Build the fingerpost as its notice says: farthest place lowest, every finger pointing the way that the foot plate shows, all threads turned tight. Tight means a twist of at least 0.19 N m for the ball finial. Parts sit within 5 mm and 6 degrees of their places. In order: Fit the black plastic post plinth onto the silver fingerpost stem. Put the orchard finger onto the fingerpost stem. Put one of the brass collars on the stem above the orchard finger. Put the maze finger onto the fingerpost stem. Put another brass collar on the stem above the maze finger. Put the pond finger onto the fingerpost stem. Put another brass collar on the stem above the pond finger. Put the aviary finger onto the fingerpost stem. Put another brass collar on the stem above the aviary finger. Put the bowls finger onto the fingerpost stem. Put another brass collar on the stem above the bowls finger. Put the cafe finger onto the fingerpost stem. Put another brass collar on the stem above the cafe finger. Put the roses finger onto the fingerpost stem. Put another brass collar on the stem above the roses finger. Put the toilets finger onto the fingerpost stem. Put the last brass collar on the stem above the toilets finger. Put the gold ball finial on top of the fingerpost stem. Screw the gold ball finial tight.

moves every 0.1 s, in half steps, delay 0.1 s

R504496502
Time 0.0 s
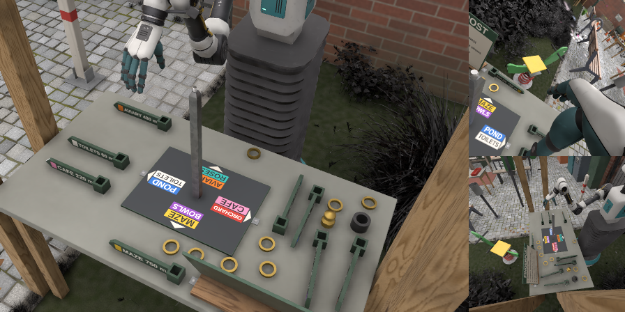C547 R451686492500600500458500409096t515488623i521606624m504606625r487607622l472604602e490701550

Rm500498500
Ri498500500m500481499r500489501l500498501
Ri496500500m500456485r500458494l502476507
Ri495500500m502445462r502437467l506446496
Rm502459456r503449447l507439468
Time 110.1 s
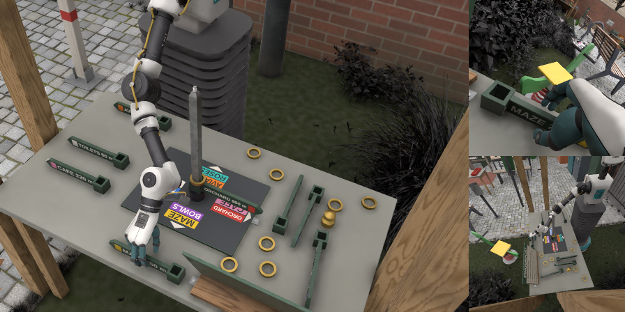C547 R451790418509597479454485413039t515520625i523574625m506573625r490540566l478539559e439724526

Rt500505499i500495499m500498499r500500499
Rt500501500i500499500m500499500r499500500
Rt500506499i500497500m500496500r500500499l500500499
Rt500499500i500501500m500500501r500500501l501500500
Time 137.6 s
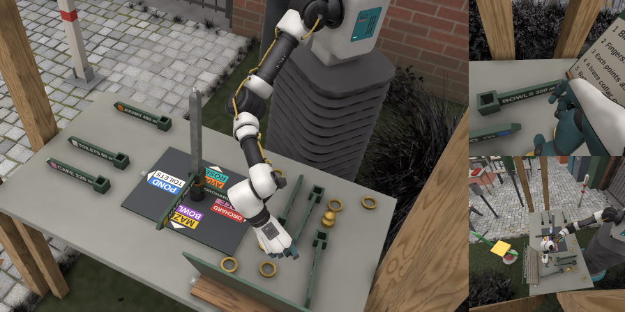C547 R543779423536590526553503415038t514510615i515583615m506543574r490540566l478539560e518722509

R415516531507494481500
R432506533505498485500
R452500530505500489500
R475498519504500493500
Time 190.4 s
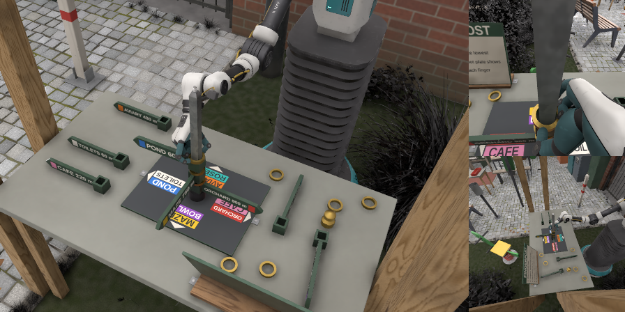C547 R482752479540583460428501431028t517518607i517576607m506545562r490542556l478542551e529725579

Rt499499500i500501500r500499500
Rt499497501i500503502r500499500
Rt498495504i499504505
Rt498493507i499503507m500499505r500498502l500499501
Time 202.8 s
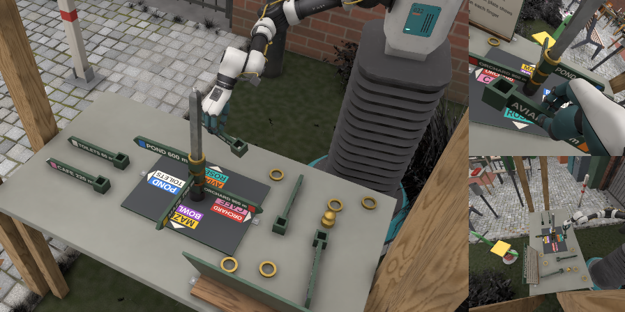C547 R501750512508599491434499425005t519543622i523565624m504563629r490540566l479539560e545711609

R543414441503528504500
R535408439503534504500
R529402438503536504500
R524398438504536502500
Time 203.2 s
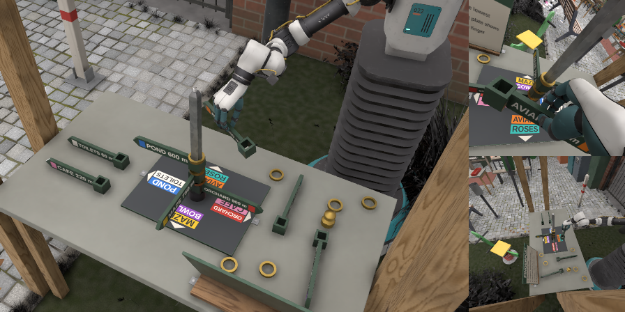C547 R507733500504600491419498442005t519544622i523565624m504563629r490540566l479539560e555724584

R520396438505536503500
R516396441504534504500
R511394443506530505500
R507392445505526507500
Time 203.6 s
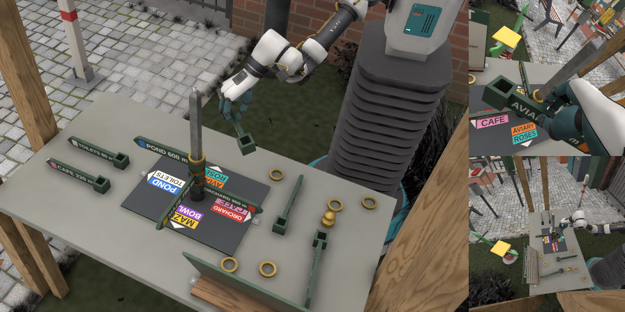C547 R510713487500600494407498463005t519544622i523565624m504563629r490540566l479539560e566717551

R503390445505522507500
R498390450506518510500
R492388458506518510500
R482388478504522511500
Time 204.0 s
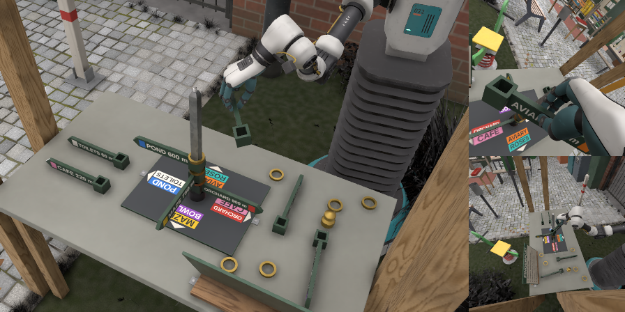C547 R509691477494600499403494476005t519544622i523565624m504563629r490540566l479539560e573696531

R473390500501528512500
R468404524498534513500
R467420544496538512500
R465440556496540509500
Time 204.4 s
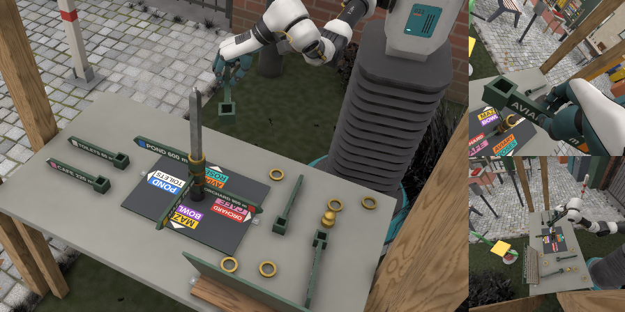C547 R502673480487599501401487499005t519544622i523565624m504563629r490540566l479539560e573678527

R466452564496538509500
R470464565496538507500
R472472564496536507500
R477486555496530507500
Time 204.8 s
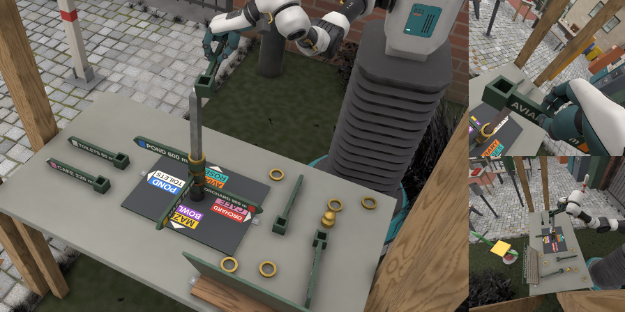C547 R495666493483598503405483525005t519544622i523565624m504563629r490540566l479539560e569674529

R486498542497522505500
R495502524499512502500
hold
hold
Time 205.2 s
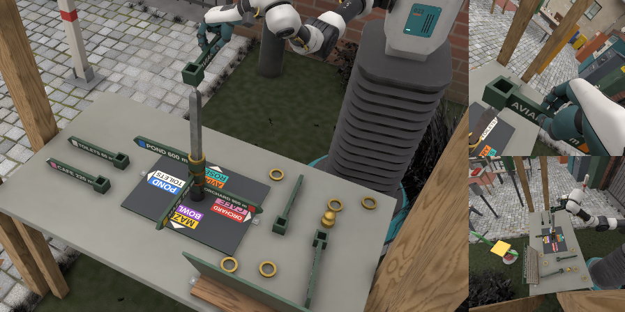C547 R492667498481598503408481535005t519544622i523565624m504563629r490540566l479539560e567676531

hold
hold
R509502504504500504500
R515512505509500509500
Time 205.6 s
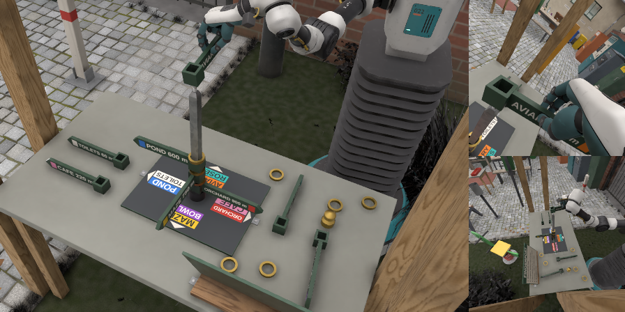C547 R492667498480598504408480535005t519544622i523565624m504563629r490540566l479539560e568676531

R516522504510500507500
R510524503
R505526503
R503526504
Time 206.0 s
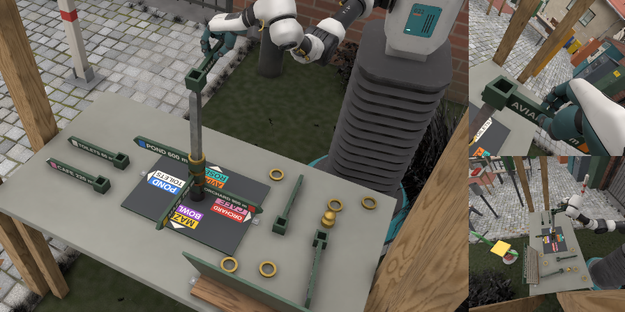C547 R494673499477597509409476534005t519544622i523565624m504563629r490540566l479539560e568684531

R504526502
R505526503
R505526503
R504526502
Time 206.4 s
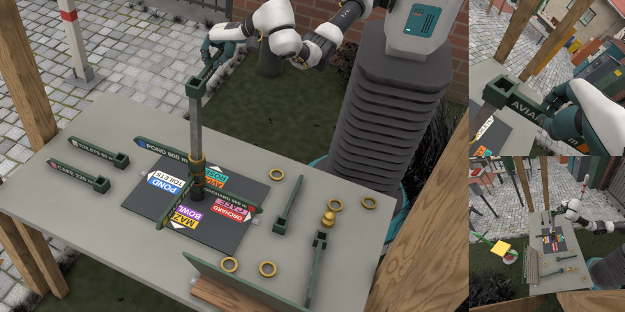C547 R494679499477597509409476534005t519544622i523565624m504563629r490540566l479539560e568689533

R502526501502500501500
R502526501
R504526502503500499500
R503528499
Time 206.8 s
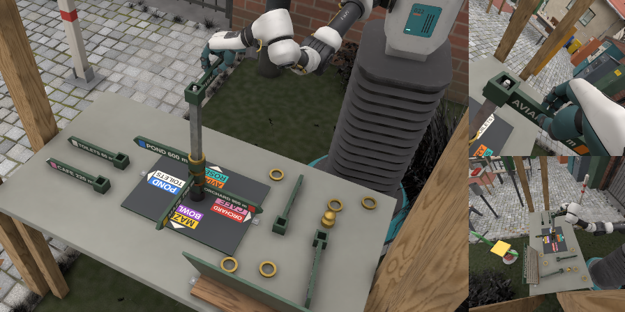C547 R494686499477597510409475534005t519544622i523565624m504563629r490540566l479539560e568694534

R503528499503500499500
R503526499503500499500
R503516499
hold
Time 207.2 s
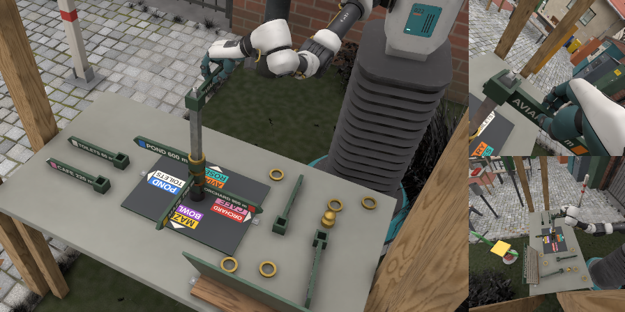C547 R494691499478597511409475534005t519544622i523565624m504563629r490540566l479539560e569697535

hold
hold
R503502499
R504512497
R503524499
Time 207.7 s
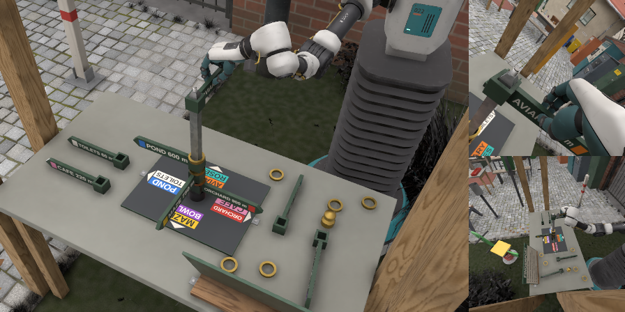C547 R494693499478597511409475534005t519544622i523565624m504563629r490540566l479539560e569698536

R503530499
R503538499
R503540499
R503542499
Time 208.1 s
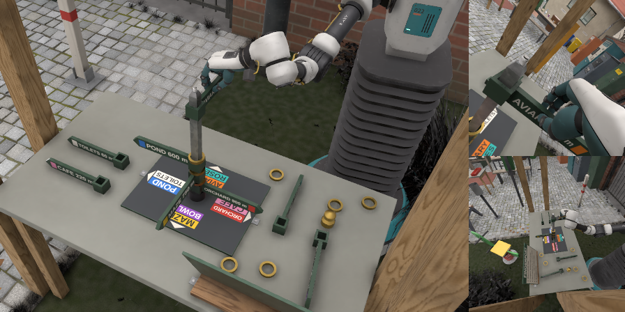C547 R494701499478597511409475534005t519544622i523565624m504563629r490540566l479539560e569704538

R501540498
R503542499
R503542499
R504542497
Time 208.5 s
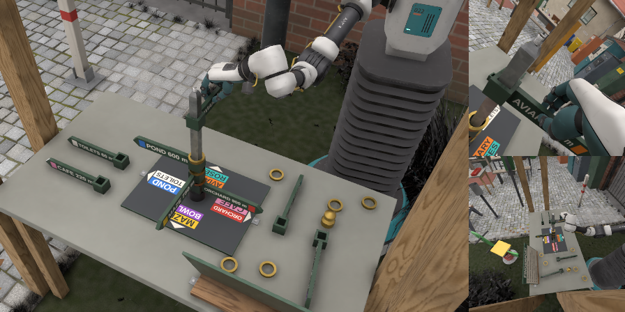C547 R494711499478597511409475534005t519544622i523565624m504563629r490540566l479539560e570709541

R504540497
R504542497
R503544499
R501544498
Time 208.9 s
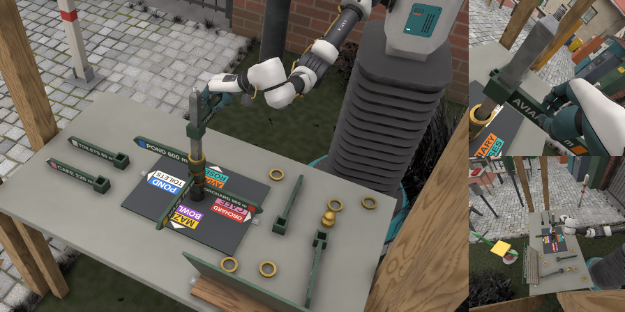C547 R494720499478597511409475534005t519544622i523565624m504563629r490540566l479539560e571714543

R501542498
R504540497
R504542497
R503542499497498501500
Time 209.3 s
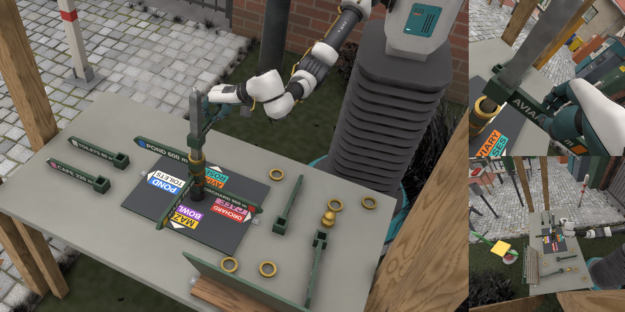C547 R494730499478597511409475534005t519544622i523565624m504563629r490540566l479539560e572717546

R503544499495498502500
R503538499494500504500
R503532499494500504500
R503518499
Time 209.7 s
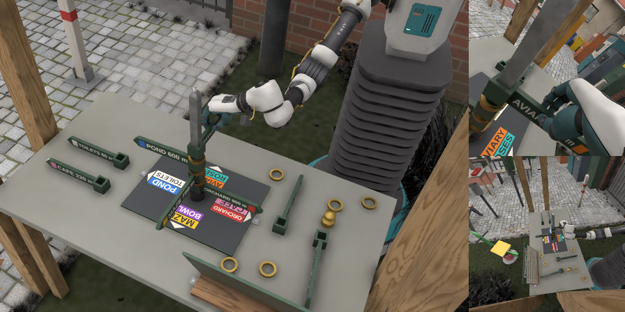C547 R493739499476597508410475535005t519544622i523565624m504563629r490540566l479539560e573722549

hold
hold
R504494497
hold
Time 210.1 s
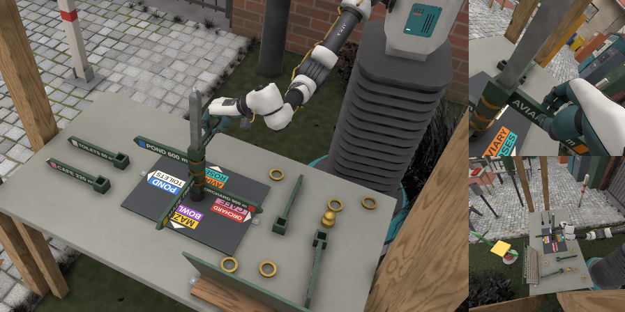C547 R493740499476597507410475535005t519544622i523565624m504563629r490540566l479539560e573723550

Rt501513494i499492498m500495498
Rt499500500i500499500m500499500
Rt500498500i500502500m500502500
R503490499t500496500i500504500m500504500
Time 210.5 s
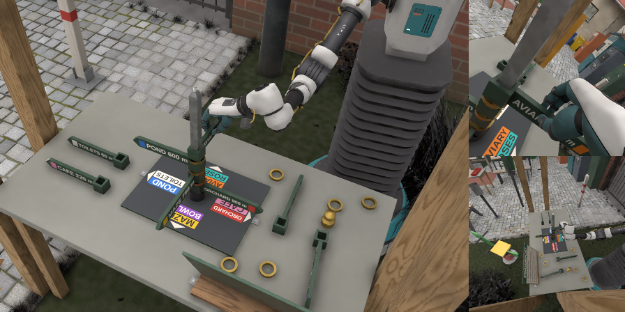C547 R494740499476597507410475535008t518542622i523566625m504564629r490540566l479539560e573723550

R504480500t500486501i500511500m500513498
R508462502t498479502i501518500m501516496
R520452496496498498500t497482502i501514501m502510497
R537450485491494496500t498489501i501503500m502502498
